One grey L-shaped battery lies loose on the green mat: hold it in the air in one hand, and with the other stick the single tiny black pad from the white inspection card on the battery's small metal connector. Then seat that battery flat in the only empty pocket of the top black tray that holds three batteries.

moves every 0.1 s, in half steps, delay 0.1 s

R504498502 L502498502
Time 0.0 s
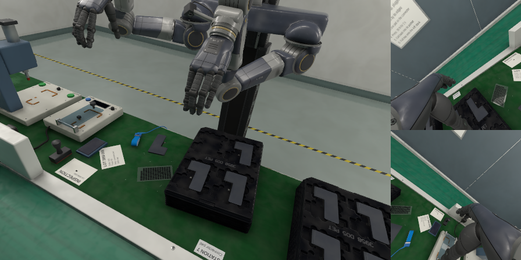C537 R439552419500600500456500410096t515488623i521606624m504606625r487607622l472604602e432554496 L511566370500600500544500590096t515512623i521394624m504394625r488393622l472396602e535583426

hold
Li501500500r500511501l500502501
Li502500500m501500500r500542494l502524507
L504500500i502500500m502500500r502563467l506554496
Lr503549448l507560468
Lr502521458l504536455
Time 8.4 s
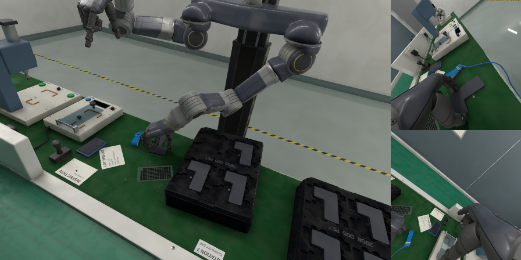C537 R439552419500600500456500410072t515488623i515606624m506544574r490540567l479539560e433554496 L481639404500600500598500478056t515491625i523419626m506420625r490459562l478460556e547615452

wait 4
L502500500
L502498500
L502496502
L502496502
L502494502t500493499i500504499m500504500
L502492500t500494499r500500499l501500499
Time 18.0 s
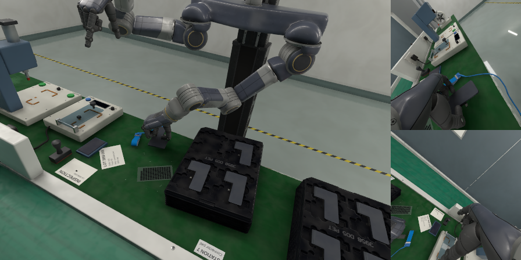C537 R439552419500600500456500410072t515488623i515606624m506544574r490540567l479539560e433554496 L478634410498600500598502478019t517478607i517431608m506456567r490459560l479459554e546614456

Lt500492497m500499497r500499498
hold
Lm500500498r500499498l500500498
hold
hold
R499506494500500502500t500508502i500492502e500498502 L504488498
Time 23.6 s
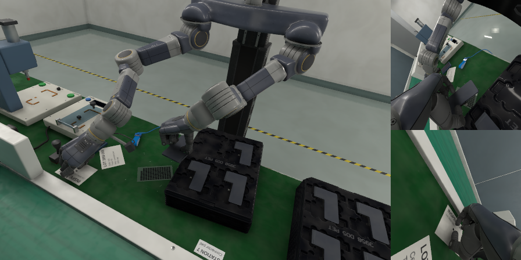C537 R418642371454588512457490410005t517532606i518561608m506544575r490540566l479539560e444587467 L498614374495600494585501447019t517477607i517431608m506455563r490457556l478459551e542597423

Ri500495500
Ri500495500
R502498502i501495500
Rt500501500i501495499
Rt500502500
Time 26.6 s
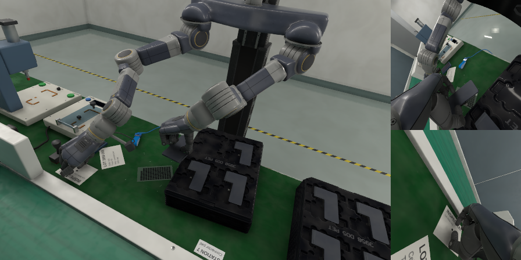C537 R418641371454588512457490410005t517532606i518562608m506543573r490541564l478538559e444587467 L498614374495600494585501447019t517477607i517431608m506455563r490457556l478459551e542597423

R502498502508500497500
R502498500508500497500r500499501
R504500500504500498500r500499501
R502502502
R502502502r500500501
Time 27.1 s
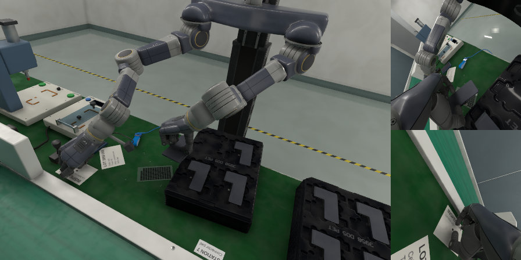C537 R418642371456588516456495410006t517532606i518562607m506544574r490540565l479538560e445586465 L498614374495600494585501447019t517477607i517431608m506455563r490457556l478459551e542597423

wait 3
R502498502
hold
hold
Rt500505501i500496501
hold
Rt500504500i500495500
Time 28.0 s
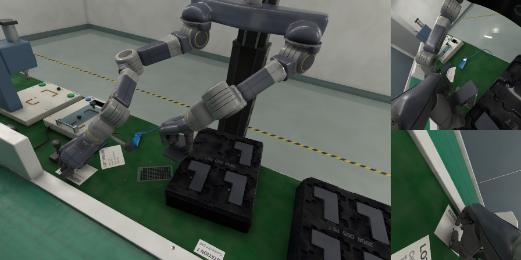C537 R418642372456588516456495410001t517536607i518559608m506544574r490540566l479539560e445587465 L498614374495600494585501447019t517477607i517431608m506455563r490457556l478459551e542597423

Ri501495500
Ri501495500
Rt500497500i500495500
Rt501499499i500498499
Rt501503498i501497498m500500497r500500497l500501498
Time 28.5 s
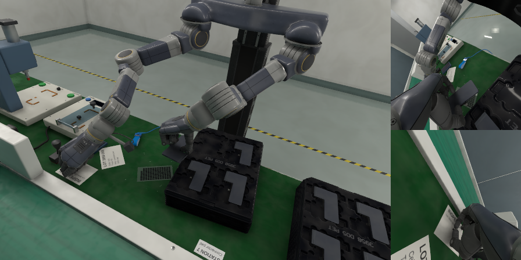C537 R418642371456588516456495410000t517535606i519553608m506544574r490540566l479539560e445587465 L498614374495600494585501447019t517477607i517431608m506455563r490457556l478459551e542597423

Rl501500497
Rm500500497r500500497l501500497
Rt500502500i500499500m500500497r500500497l501501497
Rm500500497r500500497l500501498
Ri500498500m500500497r500501498l500501498
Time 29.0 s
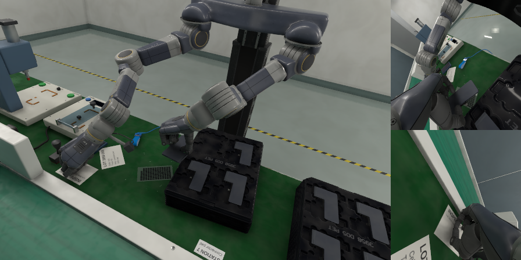C537 R418642372456588516456495410000t518539605i520551607m506544569r490540561l479540555e445587465 L498614374495600494585501447019t517477607i517431608m506455563r490457556l478459551e542597423

R502496502t501506498i501495497
R502494502t501511495i502490494m500500498r500501498l500501499
R502492500t501509496i501493495m500500499r500501499
Rt500502498i500500498m500500502r500500502l500500502
Rt500495500i499509500m500498504r500500502l501498503
R502498502t500492501i498511501m500498505r500497504l500499503
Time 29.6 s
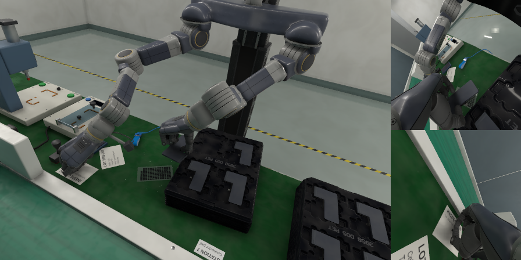C537 R418642371456588516456495410000t518540605i520551606m507544568r490541561l478540555e445586465 L498614374495600494585501447019t517477607i517431608m506455563r490457556l478459551e542597423

Rr500498504
Ri499504501m500500502l500500502
Rm500501501
Rm500501501r500501501l500500502
Rm500501501r500501501
Rm500501501
hold
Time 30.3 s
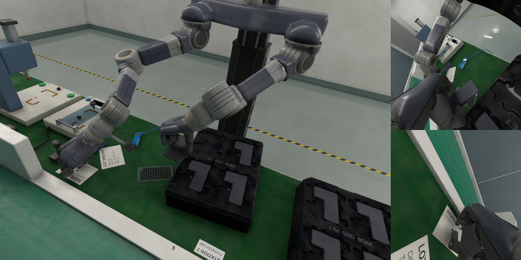C537 R418642371456588516456495410005t518532606i518562608m507543574r490540566l479540559e445586465 L498614374495600494585501447019t517477607i517431608m506455563r490457556l478459551e542597423

Rl501500500
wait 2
R504498504
hold
R502500504
R502504502e501496494
hold
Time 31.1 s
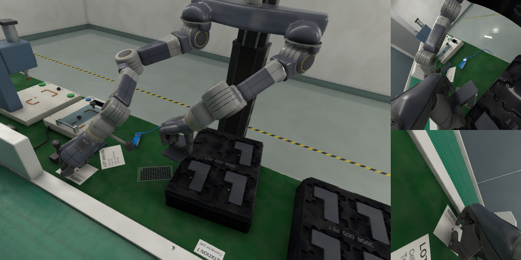C537 R419642372456588516456495410005t518532606i518562608m507543574r490540566l479540559e445586465 L498614374495600494585501447019t517477607i517431608m506455563r490457556l478459551e542597423

R502500500
R502500502
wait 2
Rt500504500i500496500
Ri500495500
hold
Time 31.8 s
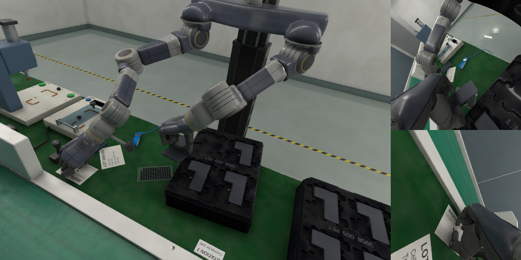C537 R419642372456588516456495410001t517535606i518559608m507543574r490540566l479540559e445586465 L498614374495600494585501447019t517477607i517431608m506455563r490457556l478459551e542597423

Rt500502500i500495500
Ri501495500
Ri501495500
Rt500502500i500496500
Rt500503500
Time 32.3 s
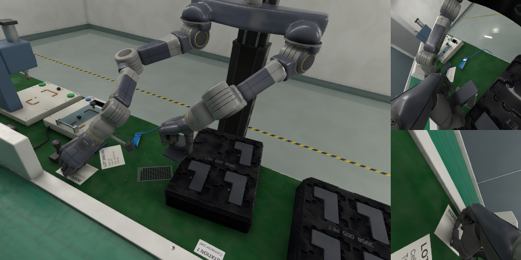C537 R419642372456588516456495410000t517537606i519552607m507543574r490540566l479540559e445586465 L498614374495600494585501447019t517477607i517431608m506455563r490457556l478459551e542597423

Rt500499500i500501500
Rt500501499i500499499m500500499r500500499l500500499
Rt501503499i501497499m500500497r500500497l500500497
hold
Rm500500497r500500497l500500498
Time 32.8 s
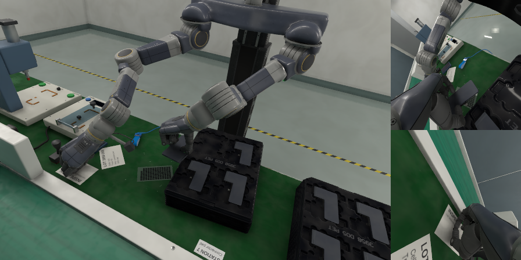C537 R419642372456588516456495410000t517538606i520552607m507543571r490540563l479540557e445586465 L498614374495600494585501447019t517477607i517431608m506455563r490457556l478459551e542597423

Rt500503498m500500497r500500497l500500498
Rm500500497l500500498
Rm500500497r500501498l500501498
hold
hold
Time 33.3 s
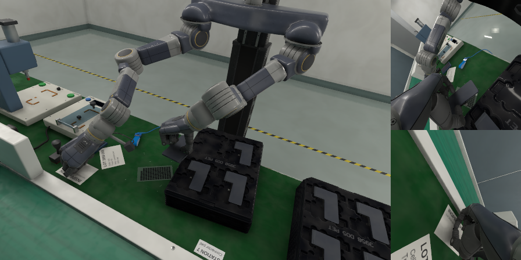C537 R419642372456588516456495410000t517538606i520552608m507543567r490541560l478540554e445586465 L498614374495600494585501447019t517477607i517431608m506455563r490457556l478459551e542597423

R502498502m500501499r499501499
hold
hold
Rt501503499m500500501
R502496500t501502499
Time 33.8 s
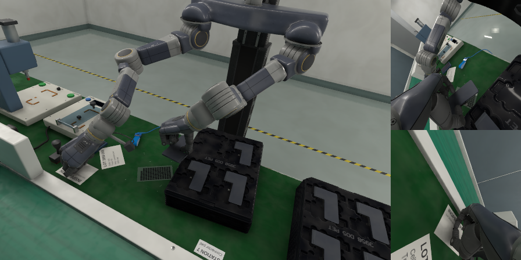C537 R419642372456588516456495410000t517538606i520552608m507544566r490542559l478541554e445586465 L498614374495600494585501447019t517477607i517431608m506455563r490457556l478459551e542597423

hold
R502496502m500500501r500500501
R502494502l501500501
hold
hold
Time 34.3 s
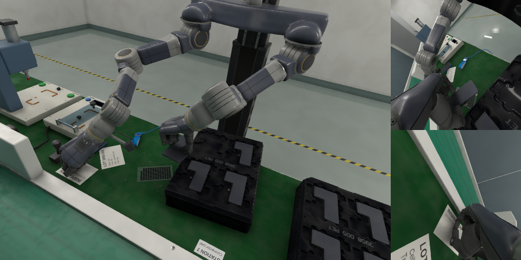C537 R419642372456588516456495410000t518538606i520552608m507544568r490542560l479541555e445586465 L498614374495600494585501447019t517477607i517431608m506455563r490457556l478459551e542597423

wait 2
R502494502
R502492502
R502492502
R504492500
R504492500
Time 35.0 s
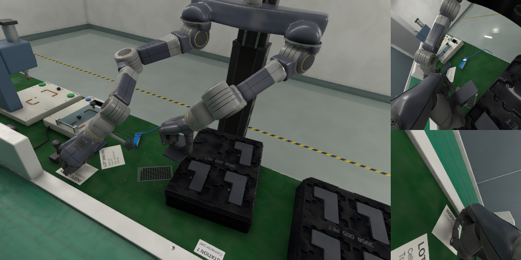C537 R419640372456588516456495410000t518538606i520552608m507544568r490542560l479541555e444585465 L498614374495600494585501447019t517477607i517431608m506455563r490457556l478459551e542597423

hold
R502496502
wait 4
R502496502
R504494502
R506490501500498502500
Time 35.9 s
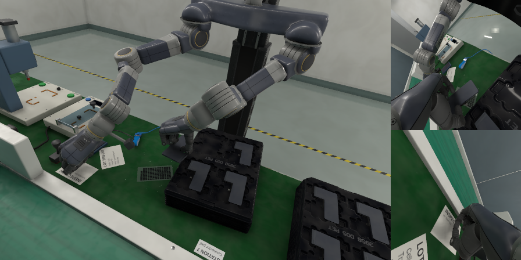C537 R419640372456588516456495410000t518538606i520552608m507544568r490542560l479541555e444585466 L498614374495600494585501447019t517477607i517431608m506455563r490457556l478459551e542597423

R508488503502496502500
R511488505502494502500
R513488507502492502500
R517486508502490504500
R519484510502488504500
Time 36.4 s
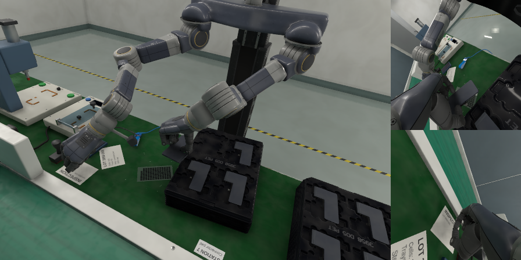C537 R421637373453587515461495408000t518538606i520552608m507544568r490542560l479541555e443584468 L498614374495600494585501447019t517477607i517431608m506455563r490457556l478459551e542597423

R523484510504486504500
R527484511504484504500
R529482511505482506500
R531482513505482508500e491486511
R531482513505480506500
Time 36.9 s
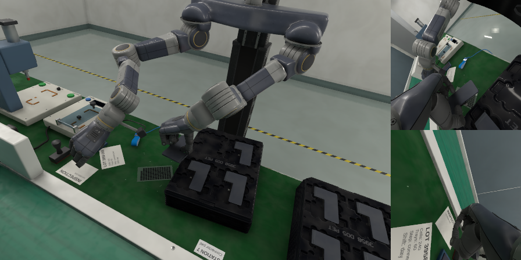C537 R427633376448584511476497403000t518538606i520552608m507544568r490542560l479541555e440582472 L498614374495600494585501447019t517477607i517431608m506455563r490457556l478459551e542597423

R533484513503480506500
R534484515503480506500
R534484515505480508500
R531486513505480508500
R533488513503480508500
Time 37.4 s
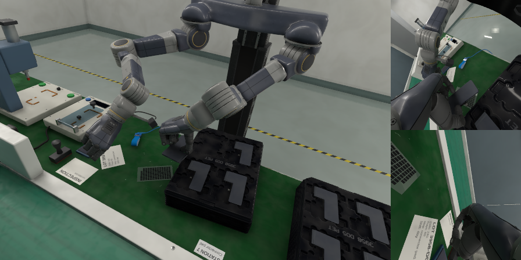C537 R435629379441581503495500400000t518538606i520552608m507544568r490542560l479541555e438579477 L498614374495600494585501447019t517477607i517431608m506455563r490457556l478459551e542597423

R534488515503480506500
R534490515503478506500e492486517
R534492515503478508500
R533492513501480508500
R534496515501480508500
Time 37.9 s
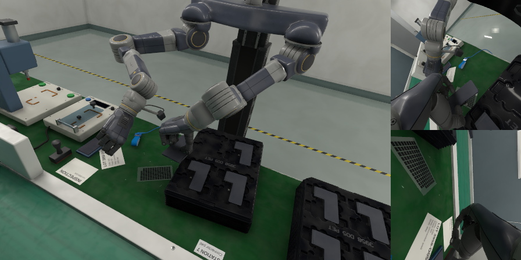C537 R444626382436576492515503401000t518538606i520552608m507544568r490542560l479541555e436577481 L498614374495600494585501447019t517477607i517431608m506455563r490457556l478459551e542597423

R534498515501480508500
R534498515501478508500
R532498515501478508500
R532498515501480508500
R534498515501480508500
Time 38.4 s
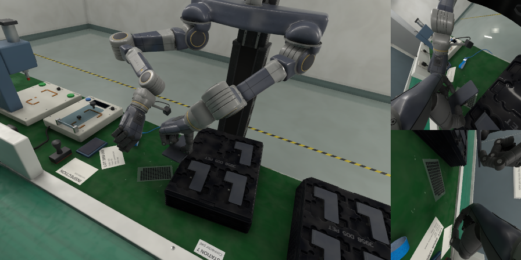C537 R452626386433571479534505406000t518538606i520552608m507544568r490542560l479541555e435576485 L498614374495600494585501447019t517477607i517431608m506455563r490457556l478459551e542597423

R534498515499478506500e497490512
R534498515499478506500
R534500515499480508500
R534500515499480508500
R534500515499478508500
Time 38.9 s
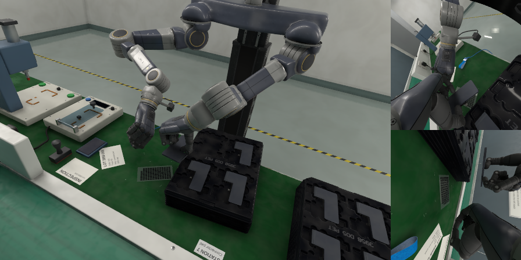C537 R461626389434566465552507415000t518538606i520552608m507544568r490542560l479541555e434575489 L498614374495600494585501447019t517477607i517431608m506455563r490457556l478459551e542597423

R532498515499478508500
R532498515499478506500
R534498515497478506500
R532500515497480508500
R532500515497480506500
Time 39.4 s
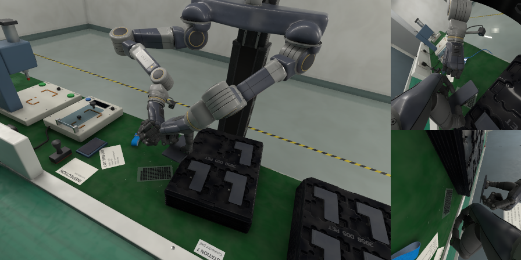C537 R470625393438561450568510427000t518538606i520552608m507544568r490542560l479541555e433574493 L498614374495600494585501447019t517477607i517431608m506455563r490457556l478459551e542597423

R527500513497482506500
R525498512498484504500
R523498510498486504500
R519500508498488504500
R515500507498492502500
